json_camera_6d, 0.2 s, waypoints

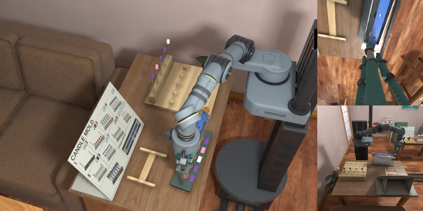R 97 226 1480, 1 63 77, 82 -45 36, 28. Base. Camera 1498, -1 -62 -78
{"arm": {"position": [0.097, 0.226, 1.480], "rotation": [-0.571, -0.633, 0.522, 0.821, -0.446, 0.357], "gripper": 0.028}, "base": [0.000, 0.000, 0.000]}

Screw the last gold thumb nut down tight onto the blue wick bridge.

{"arm": {"position": [0.097, 0.226, 1.480], "rotation": [-0.144, -0.766, 0.626, 0.990, -0.115, 0.086], "gripper": 0.019}, "base": [0.000, 0.000, 0.000]}
